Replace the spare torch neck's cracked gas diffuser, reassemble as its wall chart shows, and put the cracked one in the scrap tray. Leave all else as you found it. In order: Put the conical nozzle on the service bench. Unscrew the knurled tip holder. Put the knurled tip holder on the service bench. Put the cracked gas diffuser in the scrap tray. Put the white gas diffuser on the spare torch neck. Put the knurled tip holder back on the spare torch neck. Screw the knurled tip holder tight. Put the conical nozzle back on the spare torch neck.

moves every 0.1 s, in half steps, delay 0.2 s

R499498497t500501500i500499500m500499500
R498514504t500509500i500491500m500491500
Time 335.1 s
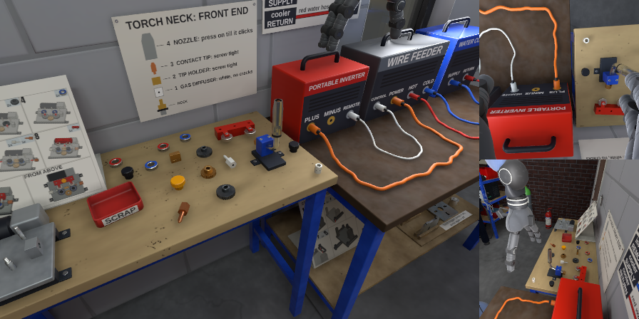C537 R567540415500600500406500466152t500408677i515590678m485590678e676433412

R497538512t500512500i500488500m500488500
R496554520501498498500t500511499i500489499m500489499
R497556523t500508499i500490499m500490499
R497538512t500507500i500489500m500489500
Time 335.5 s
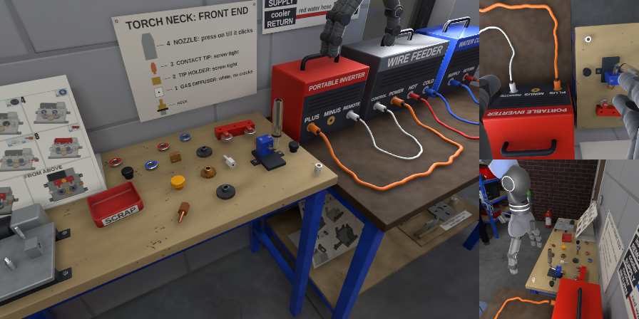C537 R567547418500600500406500465136t500420677i515578678m485578678e675437415

R499514502t500506500i500488500m500488500
Rt500506500i500488500m500488500
Rt500507500i500488500m500488500
Rt500508500i500488500m500488500
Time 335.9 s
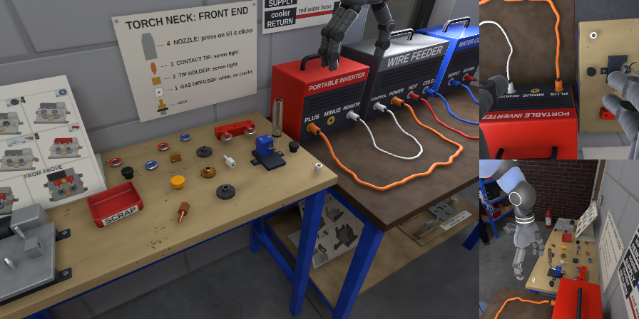C537 R566553420500600500406500465114t500428677i515564678m485564678e674440417

Rt500508500i500488500m500488500
Rt500509500i500488500m500488500
R497496497t500509500i500488500m500488500
R498496495t500510500i500488500m500488500
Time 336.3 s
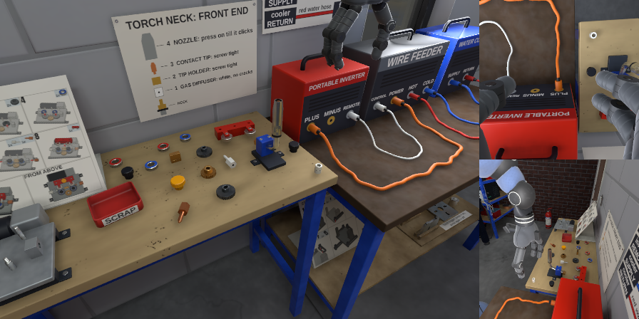C537 R566553420500600500406500465090t500438677i515550678m485550678e674440417

Rt500510500i500488500m500488500
Rt500510500i500490500m500490500
Rt500512500i500495500m500495500
Rt500512500i500497500m500497500
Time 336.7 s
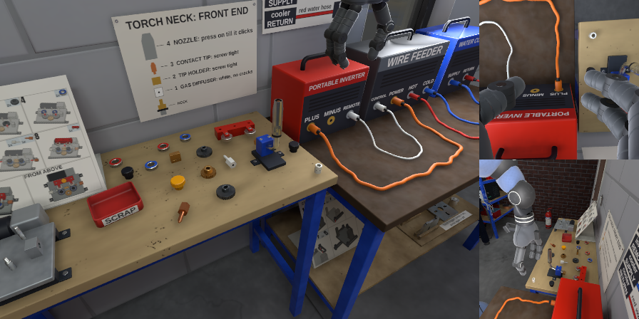C537 R566552420500600500406500465064t500450677i515537678m485537678e674440417

Rt500512500i500498500m500498500 B502506503
Rt500505499i500494499m500494499 B506518510
Rt500501500i500499500m500499500 B510532518
R486502496501498498500t500505499i500497499m500497499 B513543524
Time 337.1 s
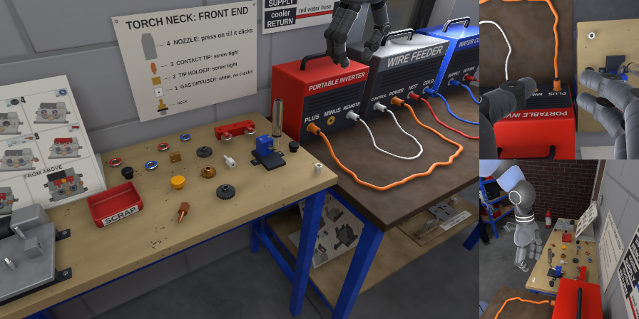C537 R562552419500600500407499464047t500463677i515533678m485533678e668440417

Rt500515497i500492498m500492498 B514548527
Rt500503500i500502500m500502500 B513546526
Rt500498501 B511537521
B508524513
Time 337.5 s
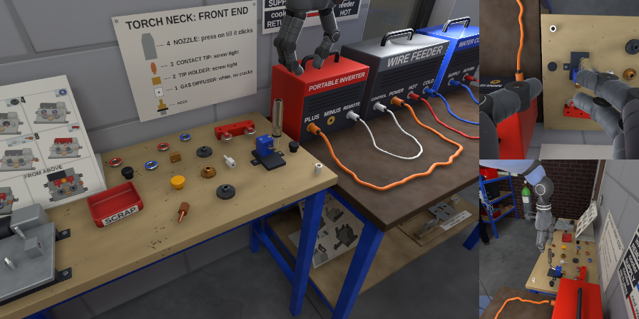C537 R528553409501600500410501456033t500472675i515527677m485527677e636440415

hold
hold
hold
hold
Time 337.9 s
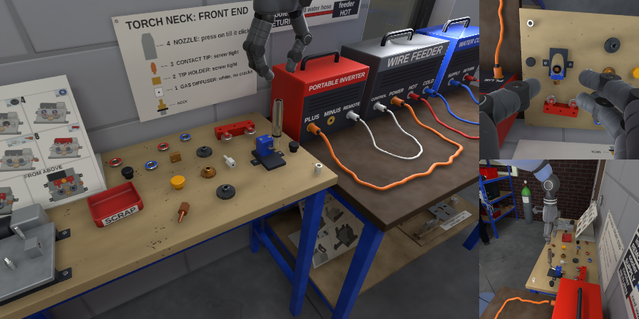C537 R520552406500600500411500454044t500466677i515533678m485533678e628440415

hold
R497498497
R503496499 B500501500
R508496501 B501502501
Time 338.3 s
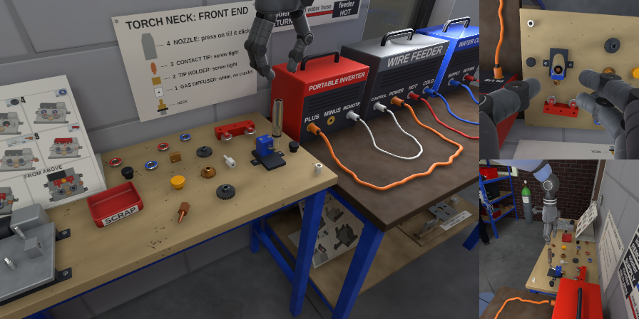C537 R520552405500600500411500454044t500466677i515533678m485533678e627440415

R511498500 B501503502
R514500502500502500500 B501505503
R518498503 B502506504
R521498507 B503507504
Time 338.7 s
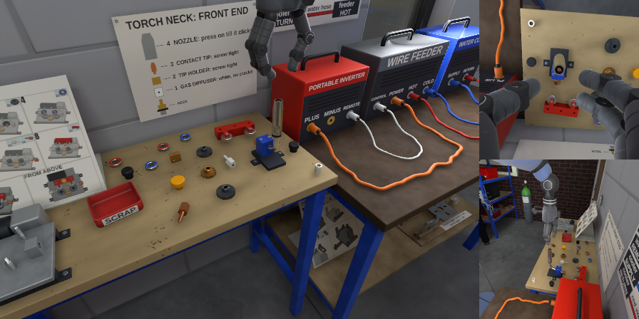C537 R520552405500600500411500454044t500466677i515533678m485533678e627440415

R527498509500502500500 B503509504
R529498508 B503510505
R531496509501502498500 B503510506
R535498510501502498500e528496510 B503511507
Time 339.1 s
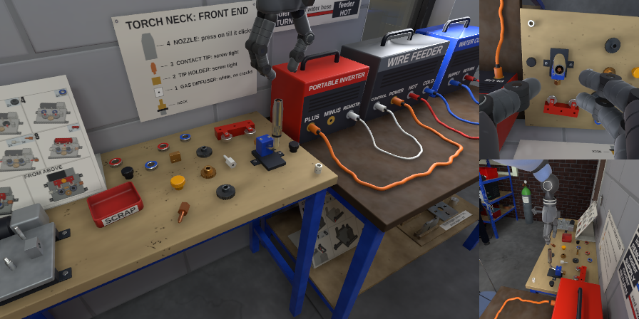C537 R520552406500600500411500454044t500466677i515533678m485533678e627440418

R537498511500504500500e536498513 B504513507
R540498513e539502516 B505514507
R542500513500504500500e539504516 B505514508
R544498514 B504514508
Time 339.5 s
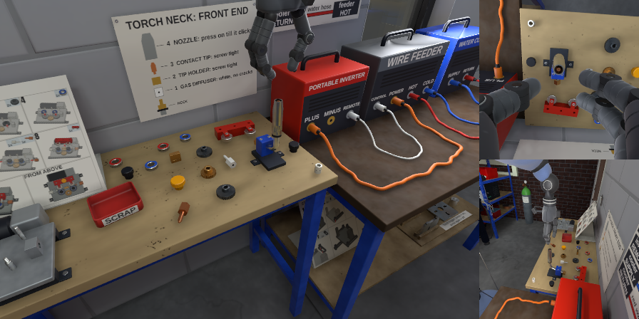C537 R520552406500600500411500454044t500466677i515533678m485533678e626439419

R547496513501502498500 B504515508
R548496514501504498500 B505516509
R546498515 B505516509
R546498515500504500500e547502513 B505516509
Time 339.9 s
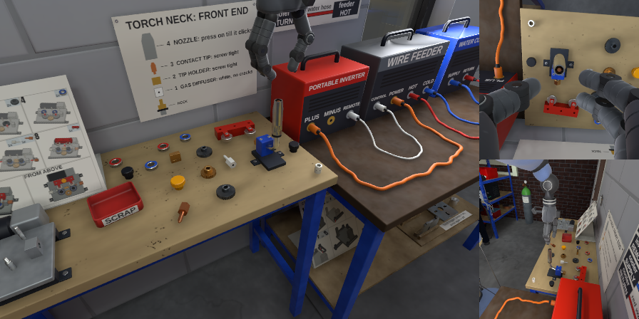C537 R520552405500600500411500454044t500466677i515533678m485533678e626440421

R548498516e547500511 B505516509
R548496514500502500500e545502512 B505516509
R547498513499504497500e542504513 B505515508
R547498513499504497500e543506512 B505515508
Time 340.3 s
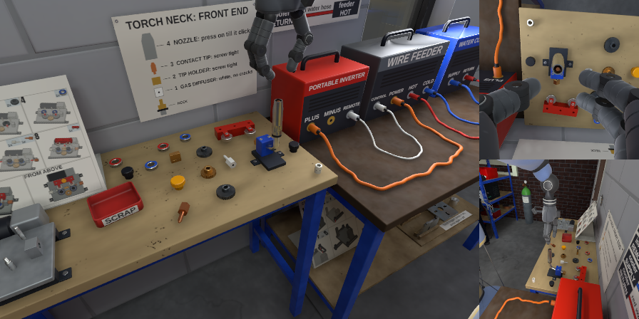C537 R520552405499600501412500453044t500466677i515533678m485533678e625439423

R544498514500504500500e543506512 B505515508
R542498513e544506510 B505515508
R542498513501502498500 B504514508
R539498510501502498500 B504513507
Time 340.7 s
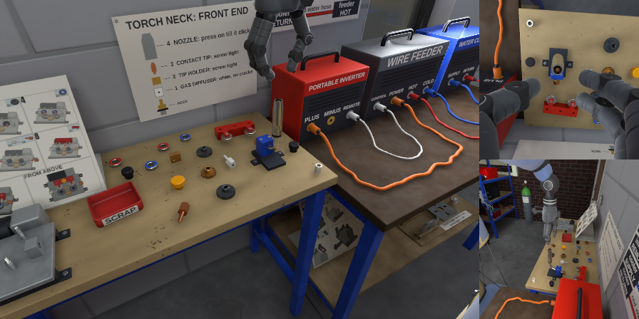C537 R519552406500600500411500454044t500466677i515533678m485533678e625440424

R537496509500504500500 B504512507
R535496510 B503511506
R530498511 B503510506
R526498506501502498500 B503509505
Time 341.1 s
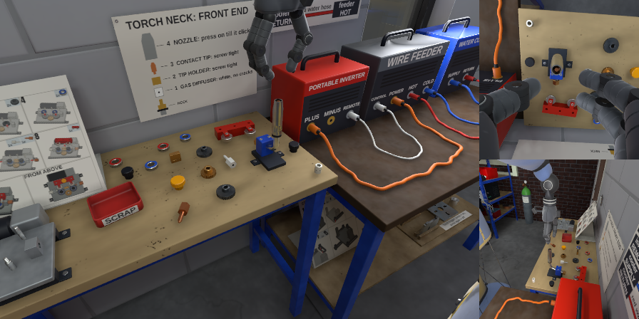C537 R520552405500600500411500454044t500466677i515533678m485533678e625441424

R522498505e521500502 B503508504
R520498504500502500500e521500502 B502507504
R516498503 B502506504
R513496501 B501505503
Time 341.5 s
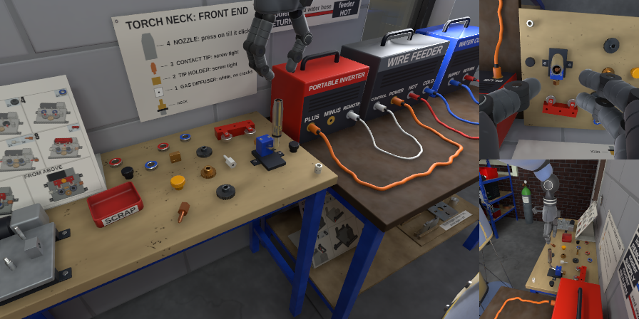C537 R519552405500600500411500454044t500466677i515533678m485533678e624441424

R508496501
R504498500 B501501500
R503498499
hold
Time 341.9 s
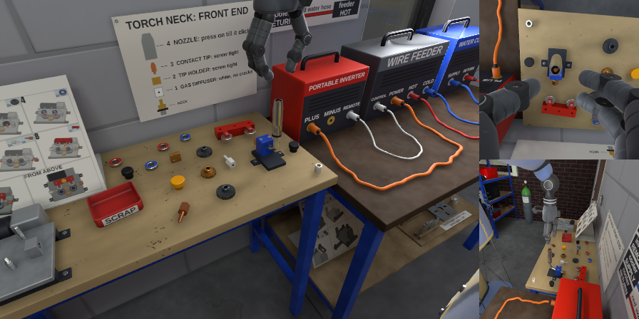C537 R519552405500600500412500453044t500466677i515533678m485533678e624441424

hold
hold
hold
hold
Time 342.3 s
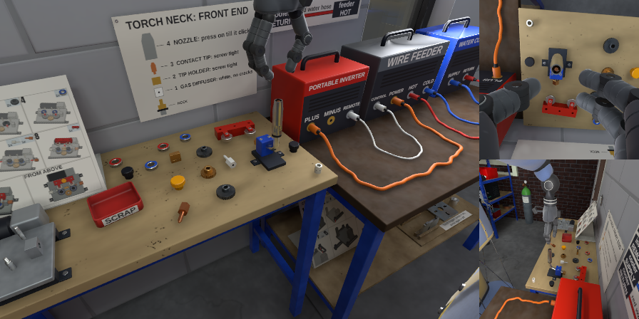C537 R519552405500600500412500453044t500466677i515533678m485533678e624441424

R503520499t500502500i500498500m500498500
R504542500t500505500i500496500m500496500
R504554500
R504554500t500501500i500500501m500500501e494530519
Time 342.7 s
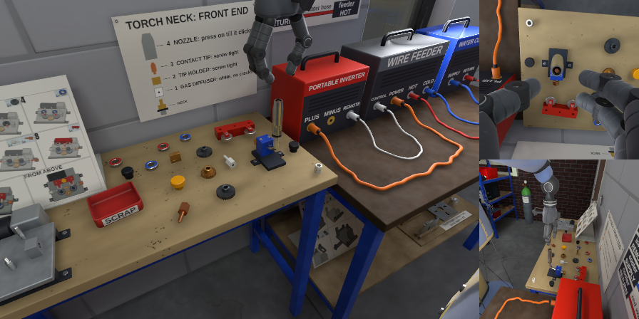C537 R520557406500600500412500453041t500468677i515531678m485531678e624444426

R505554498t500506498i500496499m500496499e495530517
R504554495t500501500i500498500m500498500e494534519
R503554497500502500500t500506499i500496499m500496499e492534518
R501550498t500501501i500498501m500498501
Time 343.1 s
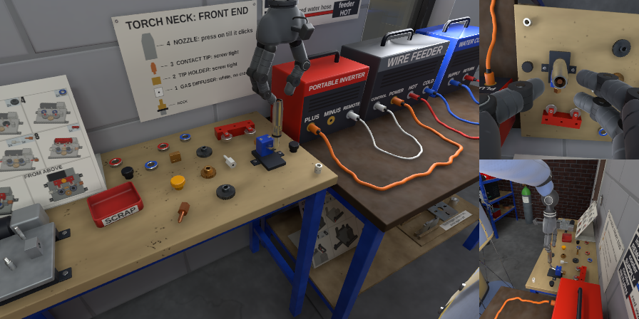C537 R521570406500600500412500453032t500473676i515528677m485528677e621450430

R499540497t500503501i500496501m500496501
R500530496t500503501
R501514498t500504500i500495500m500495500
R502502496t500505500i500494500m500494500
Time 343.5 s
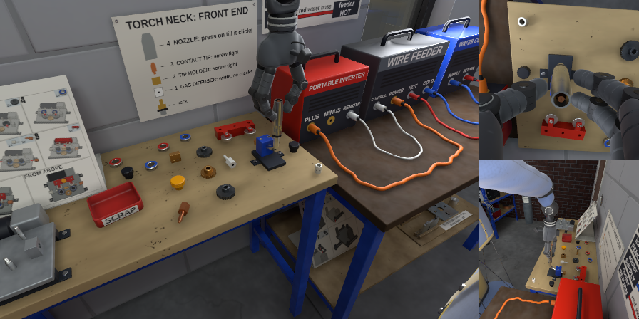C537 R521579406500600500411500454026t500476677i515525678m485525678e619456433

Rt500505500i500494500m500494500
Rt500505500i500495500m500495500
Rt500499500i500494500m500494500
Rt500503499i500498499m500498499
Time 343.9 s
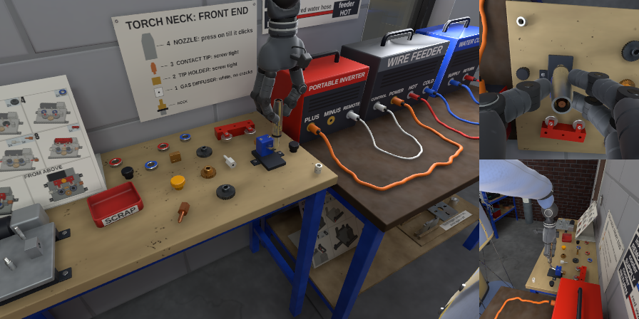C537 R521580406500600500411500454017t500480677i515519678m485519679e619456433

R499498497t500516493i500488495m500488495
Rt500530485i500479490m500479490
Rt500537479i500473487m500473487
R499494497t500535480
R499492497t500534481
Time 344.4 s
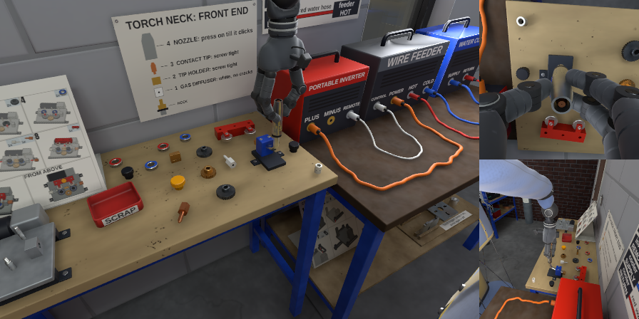C537 R521580406500600500411500454012t500482676i515516678m485517678e619456433

R499488497
R499486497
R499482497
R500478496
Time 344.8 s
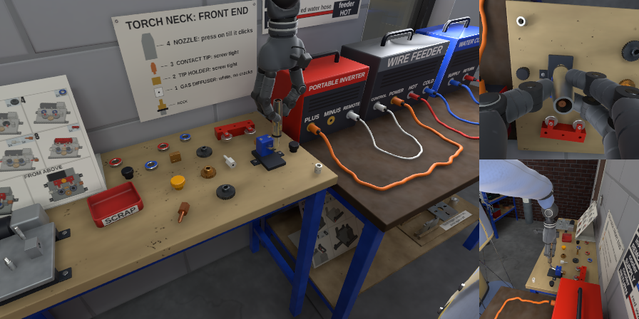C537 R521580406500600500411500454011t500483676i515517678m485517678e619456433

R500472496
R499466497
R499454497e512476488
R499440497e514468482
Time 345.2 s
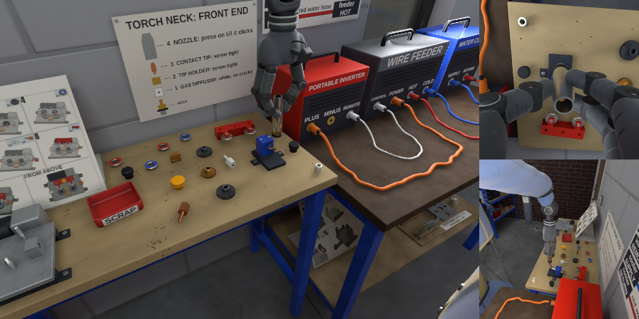C537 R521575406500600500411500454011t500483676i515517678m485517678e621454432

R499420497e517462479
R494406493e516458477
R476416475500500500500e493460475
R455440453499500502500e466470477
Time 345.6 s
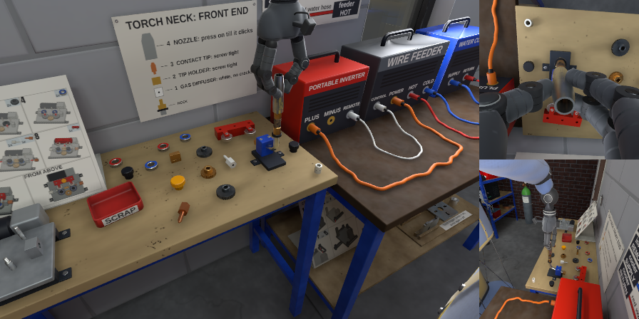C537 R521559406500600500411500454011t500483676i515517678m485517678e624445427

R437480439e440490488
R434520435499500502500e428512500
R451564451497500503500e443538517
R475590472496500505500e463556530
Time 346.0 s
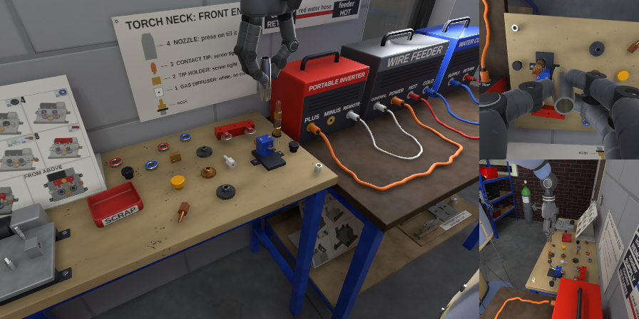C537 R509554394499600500411499454011t500483675i515517678m485517678e612441423

R494604489498500506500e477570538
R500606496500500506500e484574539
R503610497e483572534
R502608496499500502500e479568530
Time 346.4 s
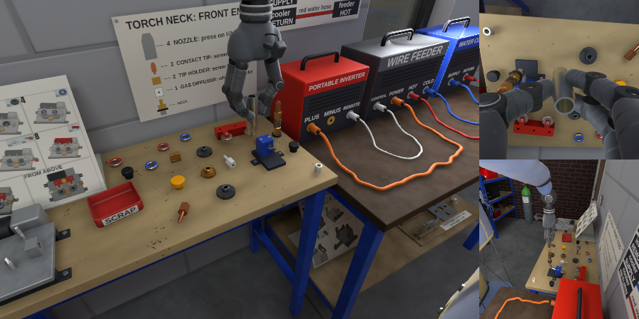C537 R505576391496600498411496454011t500483675i515517678m485517678e604454430

R502598496e478564526
R501584498e482560523
R503568499e487548516
R503550497
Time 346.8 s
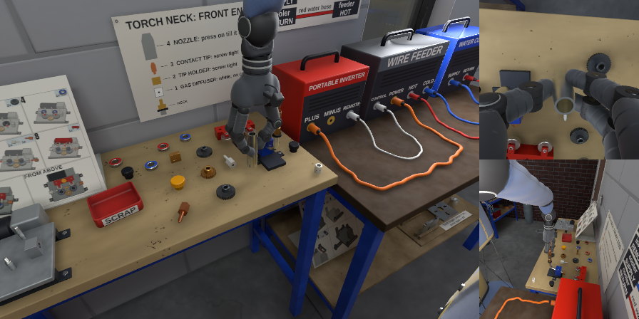C537 R505598391496600497411495454011t500483675i515517678m485517678e598467434

R502530496
R501518498t500525488i500479491m500479491
R499508497t500509497i500493498m500493498
R499504497t500499500i500501500m500501500
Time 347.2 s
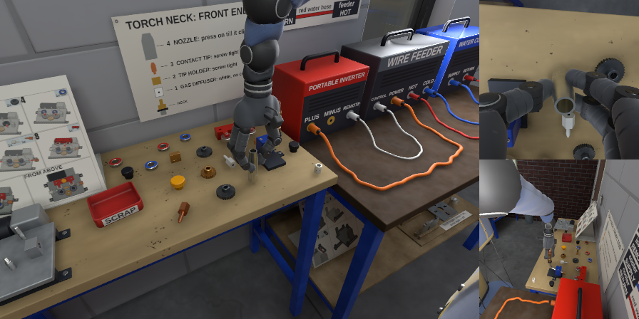C537 R505607391496600497411495454011t500483676i515517678m485517678e596473436

Rt500498500i500502500m500502500
Rt500497499i500503499m500503499
Rt500497500i500503500m500503500
Rt500489500i500511500m500511500
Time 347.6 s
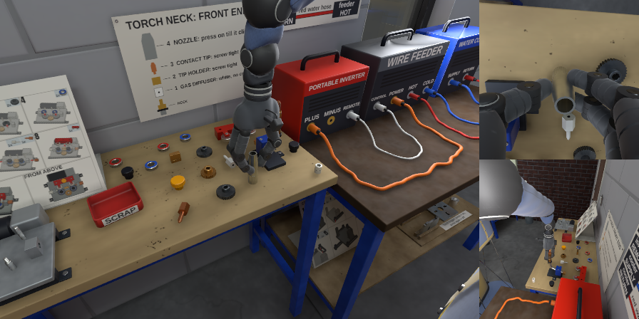C537 R505608391495600497411495454017t500480676i515519678m485520678e596473436

R501496498i500512500m500511500
R501492498i500509500m500507500
R499486497i500503500m500502500
R500484496i500499500
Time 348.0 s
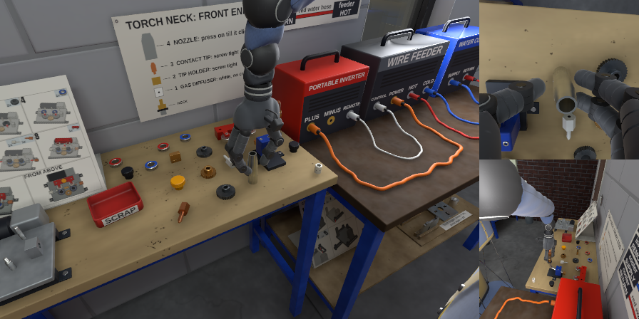C537 R505607391495600497411495454038t500470676i515530678m485530678e596473436

R500490496
R499496497
hold
hold
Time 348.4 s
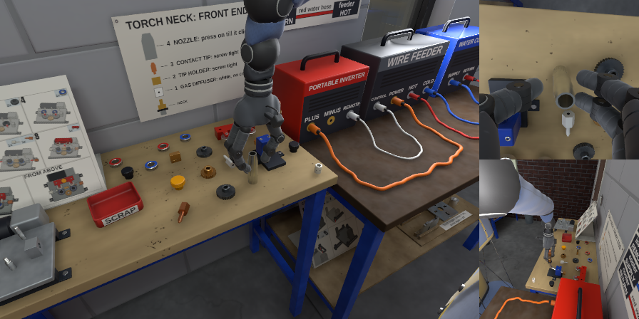C537 R505605391495600497411495454038t500469676i515530678m485530678e597472436

R499472497
R499446497e516468492
R501424498e523454488
R500412496500502500500t500503500i500497500m500496500e526450485
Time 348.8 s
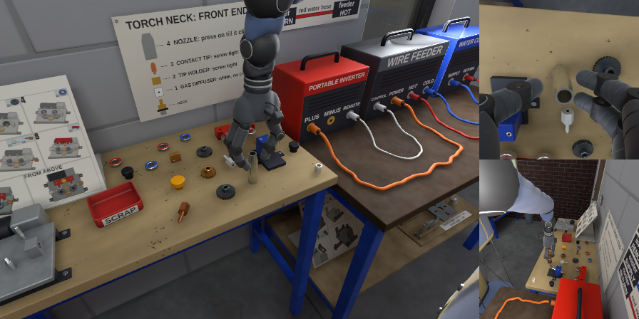C537 R505600391495600497411494454038t500469676i515530678m485530678e598468435

R500404496501520498500i500496500e525450482
R499400497501538498500t500503500i500496500m500495500e524452480
R500398500502554496500t500503501i500496500m500495500e524452480
R507402505500566496500t500503501i500496500m500495500e525458482
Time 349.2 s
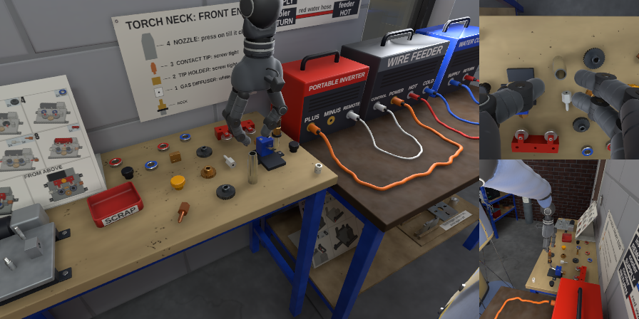C537 R505580391495600499406495468032t500472676i515526678m485526678e604457431

R528426527500570496500t500504500i500496500m500497500e544474494
R552456548500570496500t500502500i500499500e561474495
R561496556500570496500t500508497i500494498m500494498e560482497
R553526549500566496500t500503500i500499500m500498500e545510510
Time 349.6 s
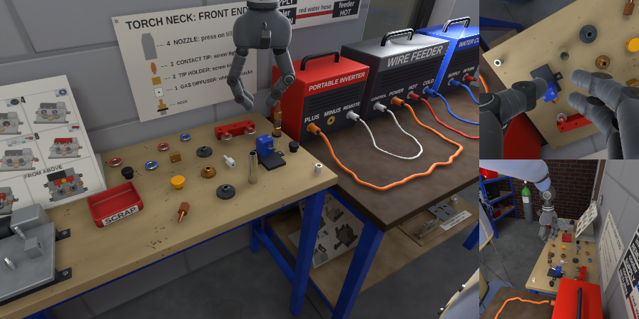C537 R512564397497600500402497519024t500475676i515522678m485522678e614448428

R530550528500556496500t500507498i500495499m500495499e517536522
R508560508499544497500t500499501i500501501m500501501e491542522
R498554499501524498500t500506498i500495499m500495499
R500538496t500502502i500498501m500497501
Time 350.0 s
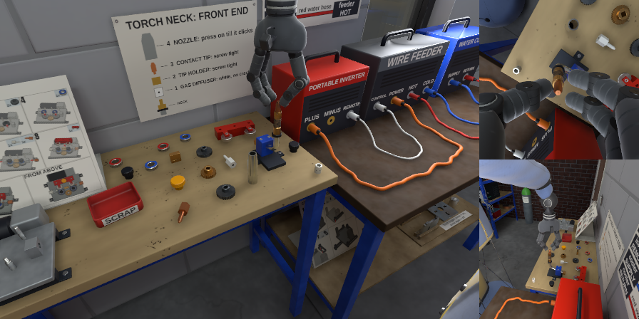C537 R519573404500600500419500558015t500481675i515519677m485518677e619453431

R502518496i500497501
Rt500496501i500498501m500502501
R501500498500500500500i500496500
R499498497i500495500
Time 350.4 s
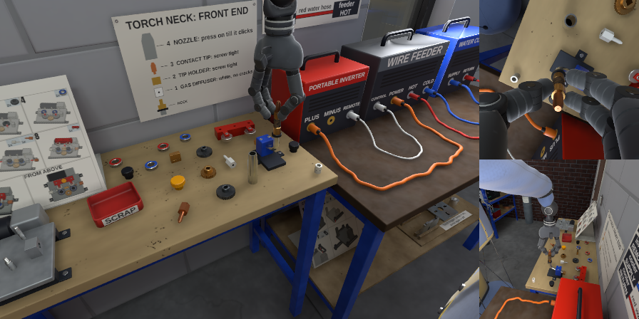C537 R519579404500600500421500561013t500481677i515516678m485517678e617456433

Ri500495500
Ri500495500
Ri500495500
Rt500501500i500499500m500498500
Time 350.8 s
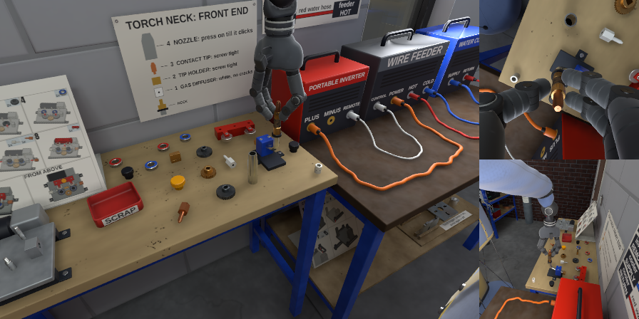C537 R519579404500600500421500561014t500478676i515511678m485518678e617456433

Rt500509497i500494497m500492497
Rt500502500i500498500m500496500
R500498496t500503501m500500501
R500498496500492500500t500503499i500499500m500496499
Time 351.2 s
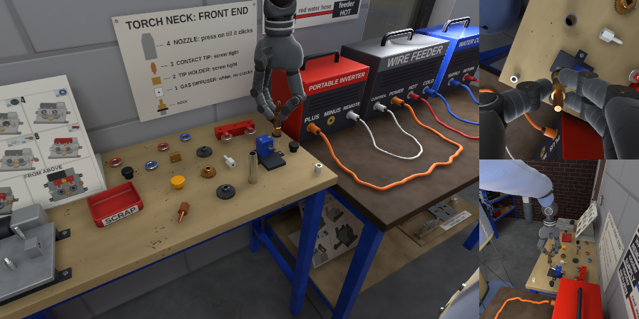C537 R519579404500600500421500561007t500482675i515506677m485516678e617456433

R502498494500456500500t500511495i500493496m500489495e503494497
R504498495500420500500t500516492i500488494m500484493
R506496496500406500500e505486493
R505494498500404500500t500515494i500493497m500485494
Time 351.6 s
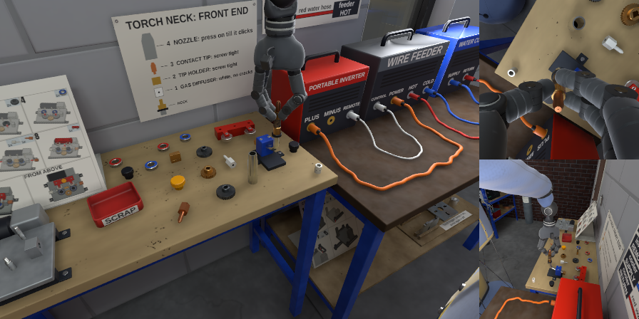C537 R519579404500600500406500533001t500484675i515501674m485515677e617455432

R504494500500404500500t500514494e506484492
R504494500500404500500
R504496502500404500500e503486493
R502494501500406500500
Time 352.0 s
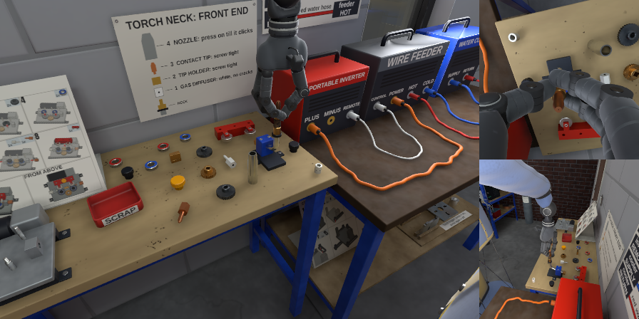C537 R521579404500600500408500461000t500485675i515497673m485515677e618451430

R502494501500408500500e502484490
R501496503500408500500
R499494502500408500500e499486491
R499494502500408500500
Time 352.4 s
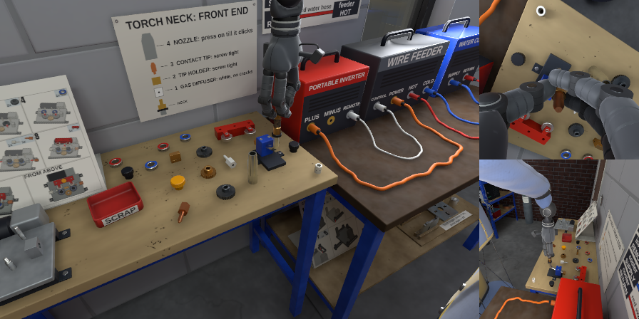C537 R522579405500600500456500410000t500485675i515497673m485515677e619448428

R497494501500406500500e496484490
R497494501500406500500
R496494500502408501500e496484490
R496494500502408501500
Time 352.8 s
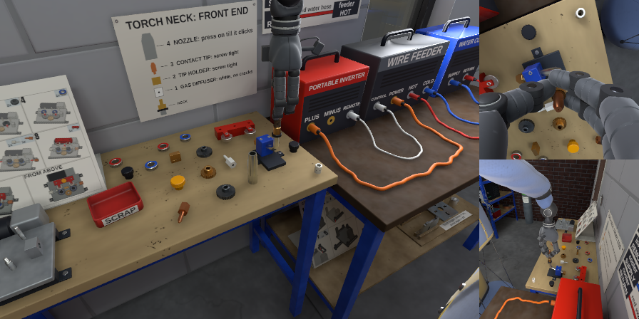C537 R522579406500600500525500403000t500485675i515497673m485514677e618444426

R496494500500408500500e494484489
R494494500500406500500
R493494497500404500500e492484488
R493494497500404500500e491482485
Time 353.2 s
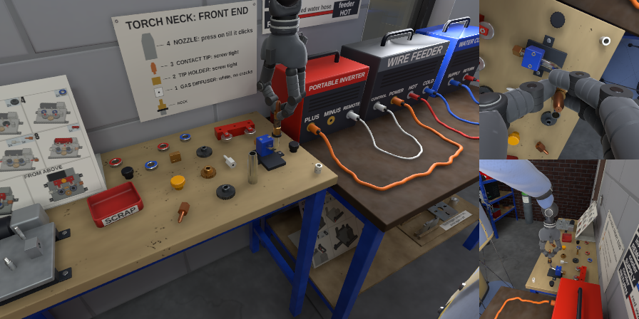C537 R521579407500600500582500442000t500485675i515497673m485515678e616440423

R493494495500404500500e491482485
R493494495500404500500e490482487
R494494493500404500500e490484487
R496494494500404500500e491484485
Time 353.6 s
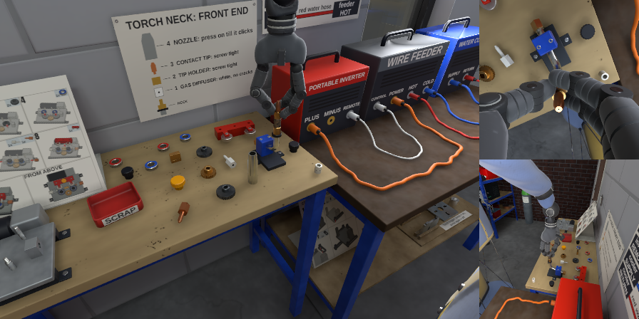C537 R520579408500600500599500512000t500485675i515497673m485515678e613435419

R497494492500404500500
R497494492498404499500e487482484
R497494492498404499500
R498494490500404500500e488480482
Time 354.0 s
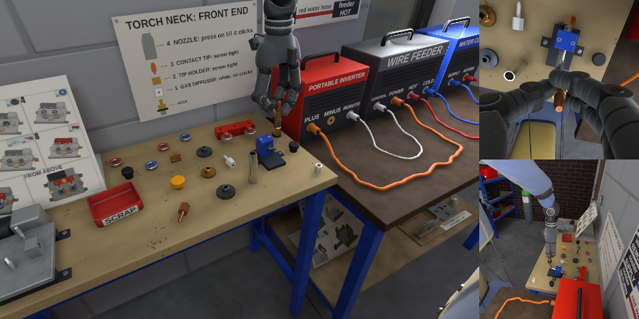C537 R519579407500600500566500575000t500485675i515497673m485515678e610431415

R499494491500404500500t500512495i500497499m500487495e489480480
R501494492500404500500t500504498i500499499m500495498e491480481
R501494492500404500500t500499500i500501500m500501500e491482481
R501494492498428499500t500498500i500502500m500502500e493486486
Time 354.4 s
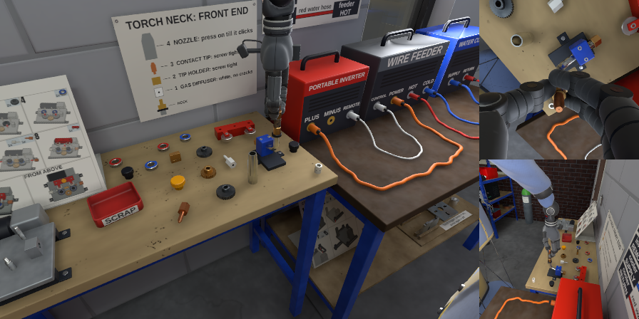C537 R518579406500600501498499600000t500484675i515497673m485515678e607426410

R502496496498466499500t500497500i500504500m500503500
Rt500496500i500505500m500504500
Rt500494501i500516503
Rt500494501i500517504m500502500
